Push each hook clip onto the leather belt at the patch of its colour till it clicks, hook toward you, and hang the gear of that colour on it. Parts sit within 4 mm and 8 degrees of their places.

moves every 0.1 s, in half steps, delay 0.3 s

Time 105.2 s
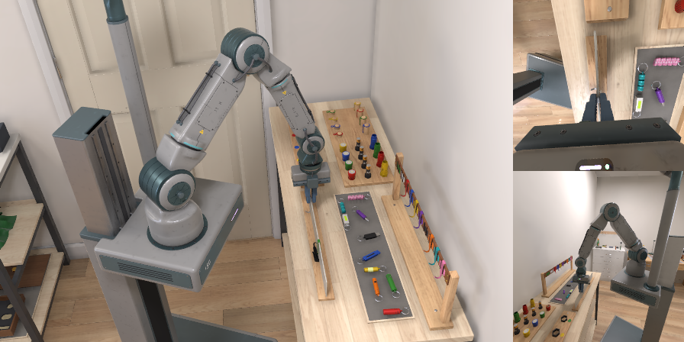C539 R519793565500600500600500507006e479656556

R500436498
R498404498
R504392497
R535398492
R569416485
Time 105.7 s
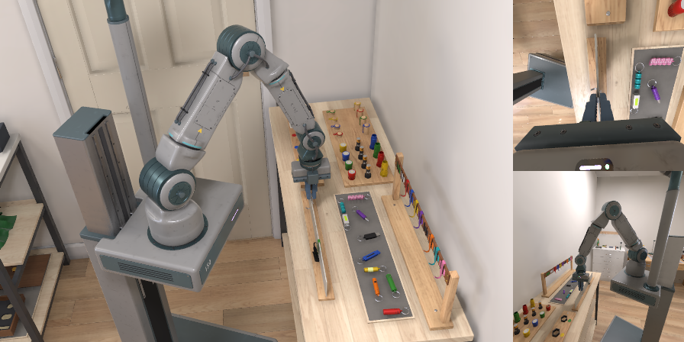C539 R519787565500600500600500507006e475652554

R597438480500502502500
R612450478500502500500
R616456477500502500500
R616458475
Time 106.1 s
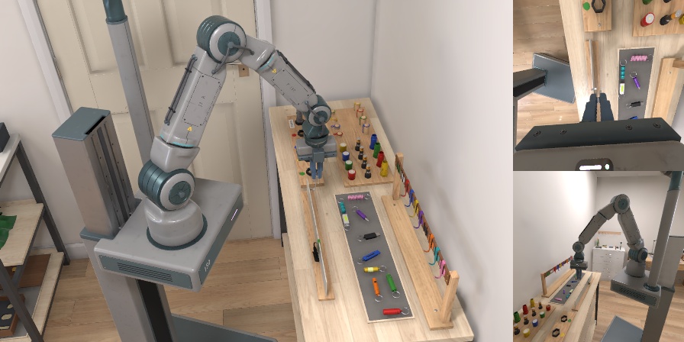C539 R528765563500600500600500507006e468644548

R616458475500502498500
R614460476500502498500
R600464478
R579472484500502500500
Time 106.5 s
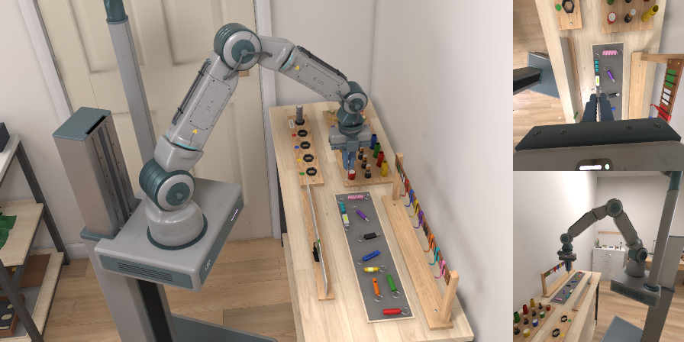C539 R552755558499600500600501506006e479651546

R545484492
R516494498
hold
hold
